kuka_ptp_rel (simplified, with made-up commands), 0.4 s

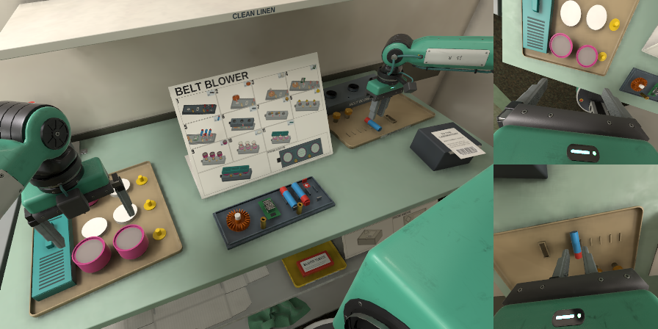R joints 99 70 -105 100 -88 82 -145, 555 -458 54, 0 0 -100, 11 99 0, 25. L joints 111 72 -99 114 101 -98 43, 491 388 188, 0 0 -100, 0 -100 0, 110. Torso joints 557. Base. Camera 96 294 610, 62 -35 -70, -52 -85 -4

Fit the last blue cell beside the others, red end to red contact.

R: PTP_REL {A1 -0.07, A2 -0.21, A3 0.05, A4 0.01, A5 0.00, A6 -0.02, A7 0.22}
